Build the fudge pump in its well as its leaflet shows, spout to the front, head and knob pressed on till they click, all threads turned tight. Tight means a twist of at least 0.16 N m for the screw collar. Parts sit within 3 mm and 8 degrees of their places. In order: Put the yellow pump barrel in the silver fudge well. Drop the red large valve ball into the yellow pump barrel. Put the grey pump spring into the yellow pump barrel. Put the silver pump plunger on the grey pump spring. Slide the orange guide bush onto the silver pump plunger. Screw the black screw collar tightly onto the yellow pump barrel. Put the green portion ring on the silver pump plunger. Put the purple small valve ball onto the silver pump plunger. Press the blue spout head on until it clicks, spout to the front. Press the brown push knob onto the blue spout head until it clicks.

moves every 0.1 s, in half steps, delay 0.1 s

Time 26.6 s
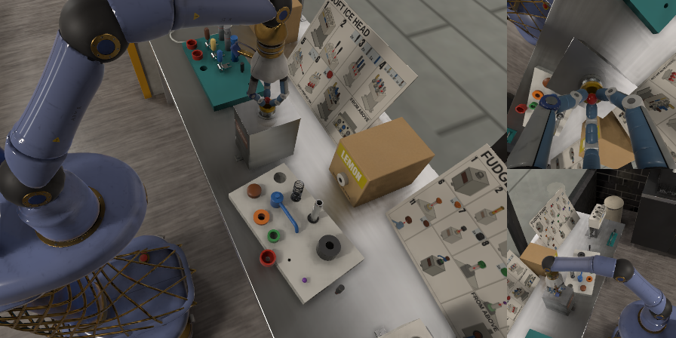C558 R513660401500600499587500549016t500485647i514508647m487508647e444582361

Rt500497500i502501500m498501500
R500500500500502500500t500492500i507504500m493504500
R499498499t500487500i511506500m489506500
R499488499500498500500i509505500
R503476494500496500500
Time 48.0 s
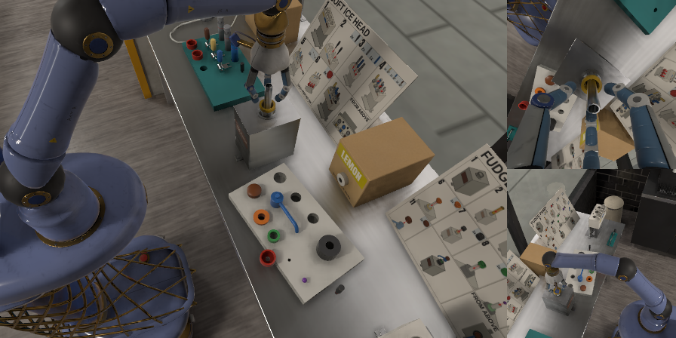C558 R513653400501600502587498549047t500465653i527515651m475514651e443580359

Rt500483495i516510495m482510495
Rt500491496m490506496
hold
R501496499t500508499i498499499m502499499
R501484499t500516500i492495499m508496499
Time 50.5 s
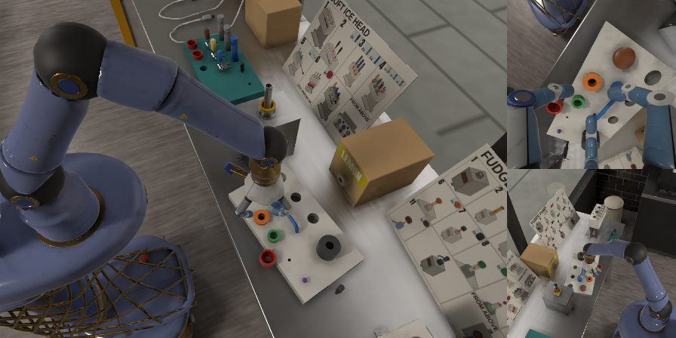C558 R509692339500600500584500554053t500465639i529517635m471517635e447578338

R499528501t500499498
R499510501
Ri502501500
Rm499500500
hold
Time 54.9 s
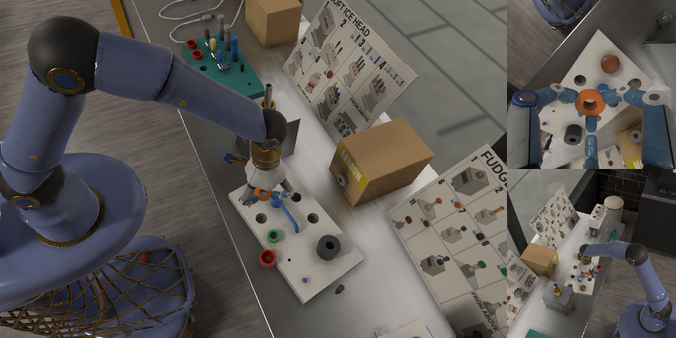C558 R510683348501600501574499567038t500471632i523512631m478512632e444577339

R506420555499480501500
R507422559501480501500i492494496m508494496
R509424563501480501500
R509426566500480500500
R509430569500480500500
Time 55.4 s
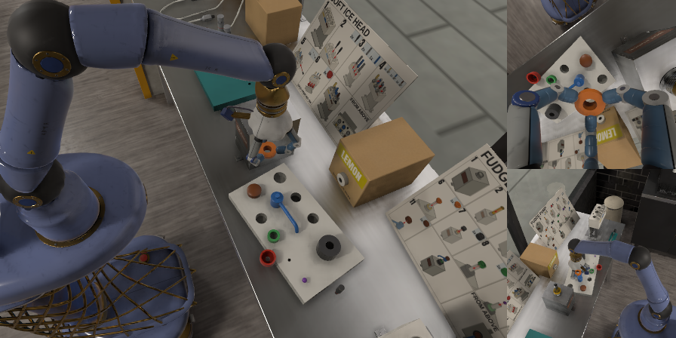C558 R512663362500600500562500579038t500471632i523512631m478512632e438573342

R509434572501480501500
R509440578501480501500
R512448583500480500500
R511458587500482500500
R511476585501482501500
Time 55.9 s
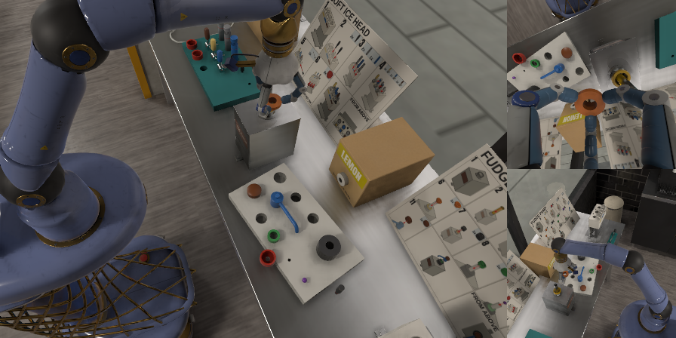C558 R515644385500600500544500590038t500470632i523512631m478511632e441576349

R511492576501484501500
R507504556
R504508534501498499500
R502504516
Rt500507497i493493496
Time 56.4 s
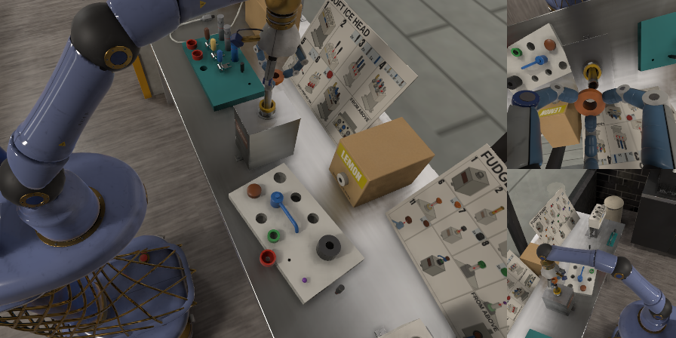C558 R517642401499600501535500594038t500470632i523512631m478511632e448584358

hold
hold
hold
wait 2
R497502500
R494504500497500500500
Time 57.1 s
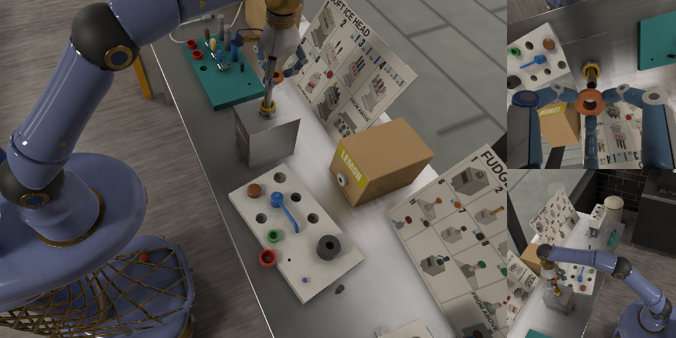C558 R517642401500600501535499594038t500470632i523511632m478511632e448584359

R492504500
R492506500497500500500
R492506500496500502500
R492506500
R492508500
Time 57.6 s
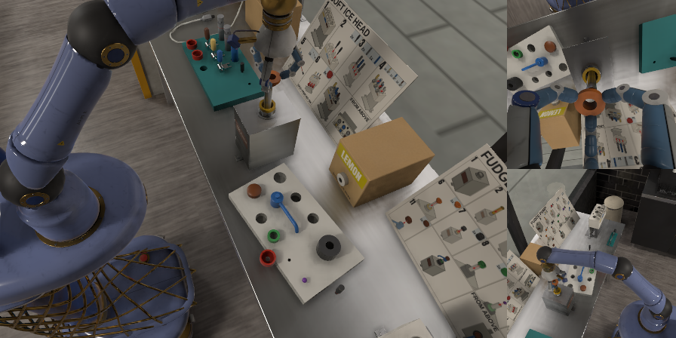C558 R515644401499600498535502594038t500470632i523511632m478511632e447584359

R493508499499500501500
R497508500
R499510501
R500510500
R500506500
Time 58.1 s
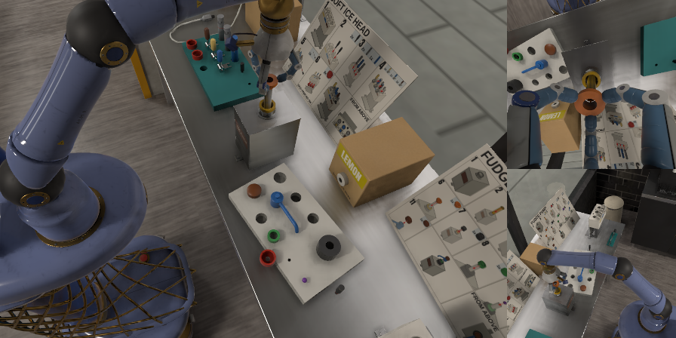C558 R514647401498600497535503593038t500470632i523511632m478511632e446583359

hold
hold
hold
R499510499t500508496m507494496
R499522499
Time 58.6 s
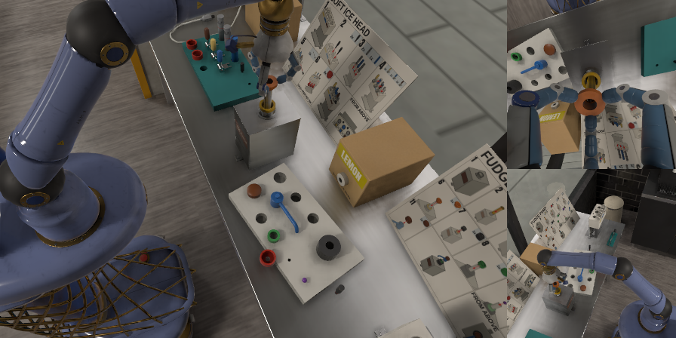C558 R514647401498600497535503593038t500470632i523511632m478511632e447583359

R500532500
R500540500
R500542500500500497500
R500542500
R499538499
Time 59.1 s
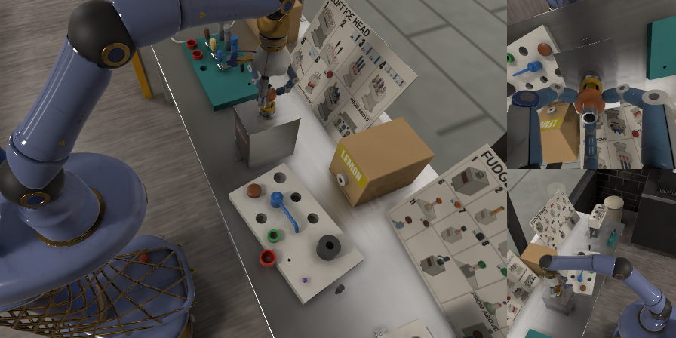C558 R514658401499600497535503593038t500471632i523511632m478511632e447584359

R500534500
R500526500
R500516500
hold
hold
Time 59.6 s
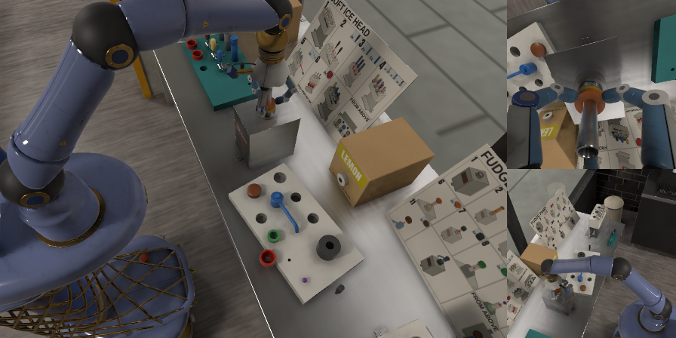C558 R514665401500600497535503593038t500471632i523511632m478511632e448585360

R500500500
hold
Ri493494497m507495497
Rt500501503i498498504m501498504
Rt500486512i515509515m484509515
Rt500464516i536522517m464522517
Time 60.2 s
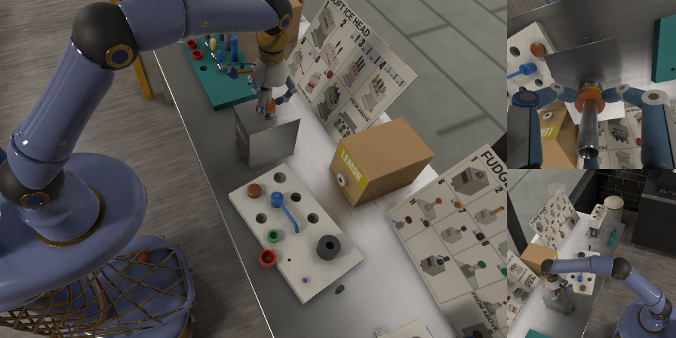C558 R514665401500600497535503593039t500469634i524512634m477511634e448585360

Rt500456512i544528510m455528510
Rt500463503i533521501
Ri517511497m482511497
Rt500491498
Ri503502499m498502499
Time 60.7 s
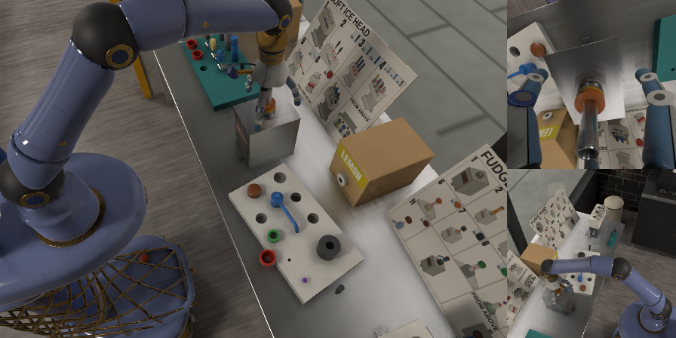C558 R514665401500600497535503593142t500421648i569540647m430540648e448585360

R499496499t500504499i499499499m501500499
R499486499t500511499i493496499m507497499
R500472500t500512500i490494500m509495500
R500448500t500510500i490495500m509494500
R500426500500498500500t500507500i490494500m509494500
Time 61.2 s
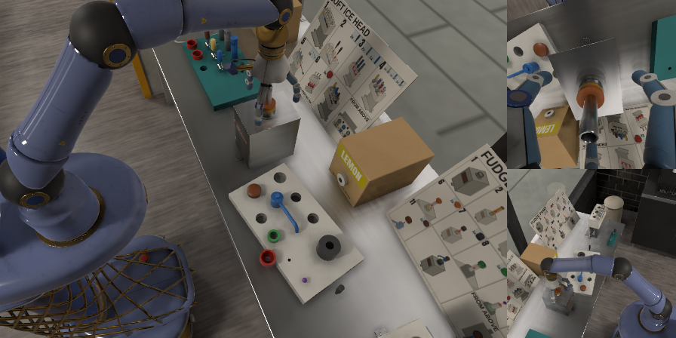C558 R514661401500600497535503593127t500430647i562536647m437536647e447584359

R501414496500494500500t500505500i490494500m509495500
R507414487500490500500t500504500i490494500m509495500
R520436456500486503500t500505500i490494500m510495500
R532464426500482503500t500506500i490494500m510495500
R540498411500478500500t500508500i490494500m510495500
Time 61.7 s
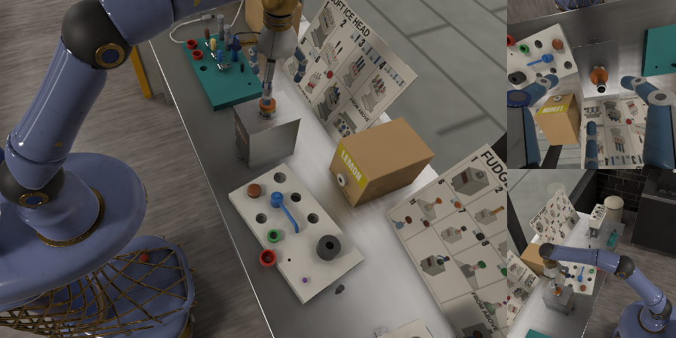C558 R516641397500600498528502596103t500438647i549528647m449529647e446582357

R541524410500478500500t500508500i496498500m509494500
R540540411500478500500t500508500i496498500m504497500
R539548413500478500500t500508500i497499500m504497500
R536552416500480500500t500508500
R535556417501480499500t500500499i495497499m506497499
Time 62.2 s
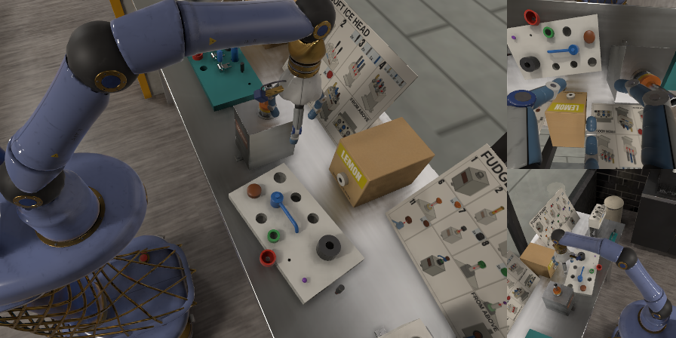C558 R527649370499600498505502600078t500451647i540523647m460523647e451583346

R535558420500480497500t500504499i490494498m510494498
R535558420499478499500t500501500i499499500m501500500
R535560420500478500500t500504500i503502500m497502500
R535562420501480499500i505503501
R532562423501480499500t500501500m497502500
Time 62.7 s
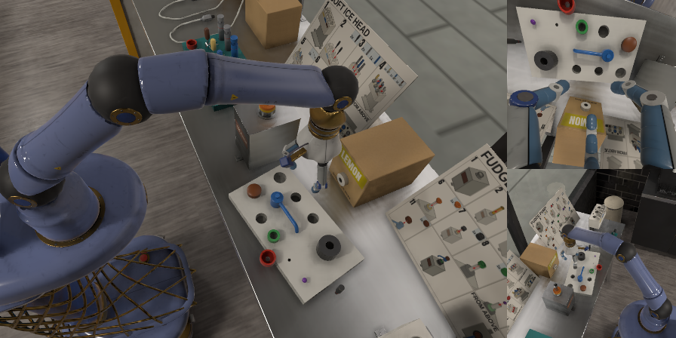C558 R536664350499600499487501599069t500454646i536520646m465521646e458589336

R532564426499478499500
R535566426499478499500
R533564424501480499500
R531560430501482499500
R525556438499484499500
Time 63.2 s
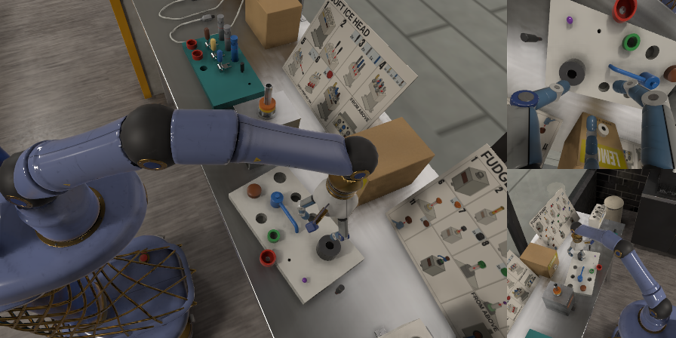C558 R546684326499600501465499594073t500455646i538522647m462522646e467601325

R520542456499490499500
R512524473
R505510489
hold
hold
